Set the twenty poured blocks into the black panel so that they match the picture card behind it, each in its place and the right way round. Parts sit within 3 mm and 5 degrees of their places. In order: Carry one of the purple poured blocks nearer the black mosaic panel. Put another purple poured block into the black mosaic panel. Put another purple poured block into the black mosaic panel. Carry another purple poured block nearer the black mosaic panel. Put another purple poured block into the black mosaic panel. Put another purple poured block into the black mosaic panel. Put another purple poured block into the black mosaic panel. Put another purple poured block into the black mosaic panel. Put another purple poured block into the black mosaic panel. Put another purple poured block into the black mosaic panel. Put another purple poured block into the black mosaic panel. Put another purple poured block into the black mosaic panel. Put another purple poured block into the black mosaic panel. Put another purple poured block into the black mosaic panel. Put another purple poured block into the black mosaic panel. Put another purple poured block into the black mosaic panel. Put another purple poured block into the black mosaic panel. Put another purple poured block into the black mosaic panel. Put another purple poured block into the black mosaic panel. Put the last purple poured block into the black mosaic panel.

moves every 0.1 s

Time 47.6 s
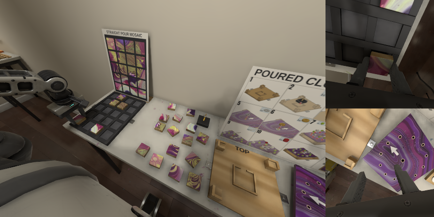C543 R599580253500600500595500532058e620532185 L398603337484598508456500410041e378519273 E525544

L500507500
L500506500
L500505500
L500504500
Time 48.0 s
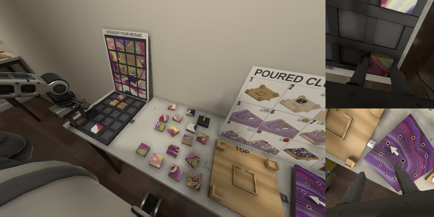C543 R599580253500600500595500532058e620532185 L398605337484598508456500410041e378519274 E525544

hold
hold
L500500500500500500510
L501500500500500500508
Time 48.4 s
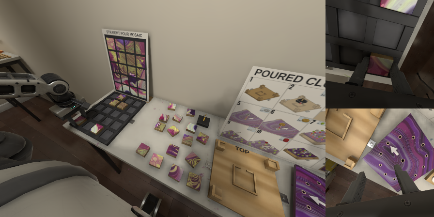C543 R599580253500600500595500532058e620532185 L398606337484598508456500410051e378519274 E525544

hold
L500500500
L500493500
L500480500e498498491
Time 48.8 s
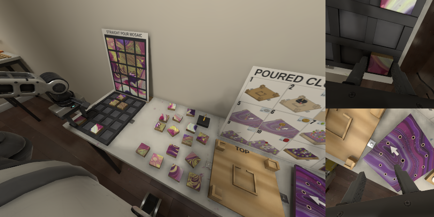C543 R599580253500600500595500532058e620533185 L398603337484598508456500410049e378519274 E525544

L514476494499506498500e498498489
L537485483497517496500
L555495475496528495500
L562499472495535494500
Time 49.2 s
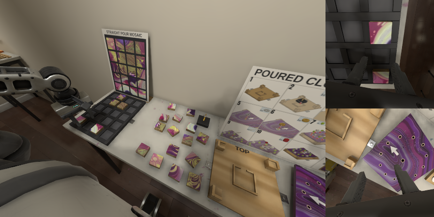C543 R599580253500600500595500532058e620532185 L415598329492599507431500427049e378518271 E525544

L563500470493539494509
L563500469491542494500
L562500469490543496500
L561500469490542497500
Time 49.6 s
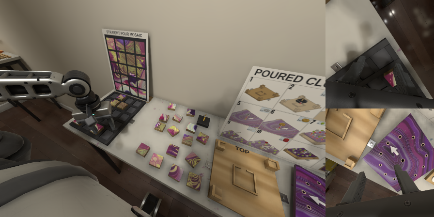C543 R599580253500600500595500532058e620533185 L442597316500600496402499481058e380524281 E525544

L560500469490540498500
L560499470491537500500e536548560
L560499471493530501500e551546562
L560499472495520501500e562542556
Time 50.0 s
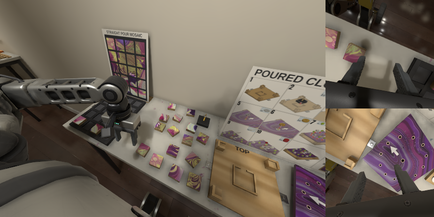C543 R599580253500600500595500532058e620532185 L468597302495599485405500531058e395544306 E525544

L559499472497510500500
L558499472
L549500476500501500500e561514528
L534503484e543501518
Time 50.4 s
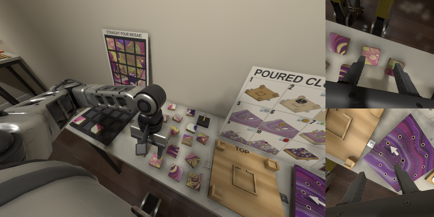C543 R599580253500600500595500532058e620532185 L490597291493598484407499537058e424556322 E525544

R500500500 L519503491e523501508
hold
hold
L500500500
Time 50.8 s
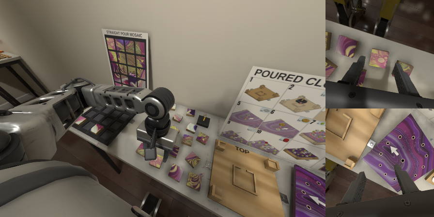C543 R599580253500600500595500532058e620533185 L493598290493598484407500536058e430556324 E525544

hold
L501507500
L501519500
L500525500
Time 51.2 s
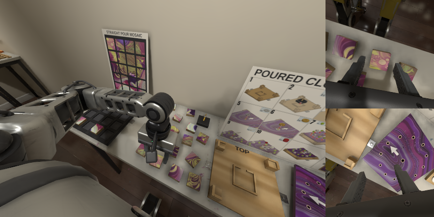C543 R599580253500600500595500532058e620532185 L493603290493598484407500537058e430558323 E525544

L500522500
L500514500
L500506500
L500501500500499500460
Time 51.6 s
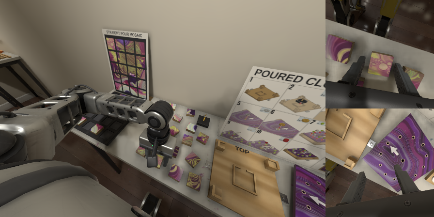C543 R599580253500600500595500532058e620532185 L493608290493598484407500537058e429561322 E525544

L500500500500499500460
L500500500500500500460
L500500500500500500490
L500492500500500500490
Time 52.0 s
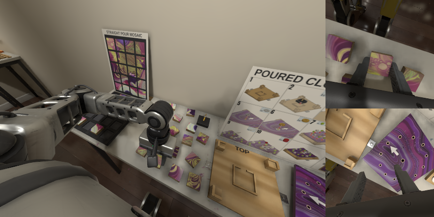C543 R599580253500600500595500532058e620532185 L493608290494598484407500536041e429561322 E525544

L500479500500500500490
L493472510500492500500
L480475528500479500500
L469484543499467500500
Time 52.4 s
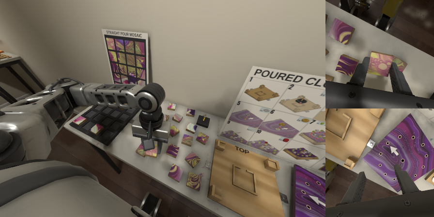C543 R599580253500600500595500532058e620532185 L488597298498598483401500516041e422555322 E525544

L464493550499459500500
L463498551500456500500
L464500550501454500500
L466501549501453500500
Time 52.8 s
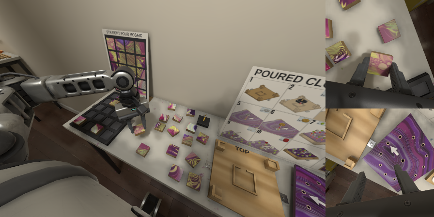C543 R599580253500600500595500532058e620532185 L472596320509598485413500450041e400546310 E525544

L467500548500454501500
L468500547500454501500
L468500547500453500500
L468501546501453500500
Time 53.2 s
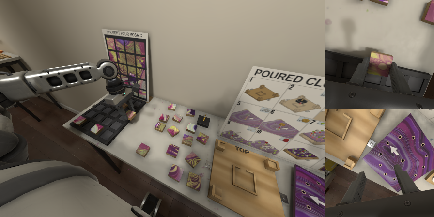C543 R599580253500600500595500532058e620532185 L458596341517598493466499406041e391540302 E525544

L467500546501454501500
L467500547500454501500
L466500548500453500500
L464500550500453500500
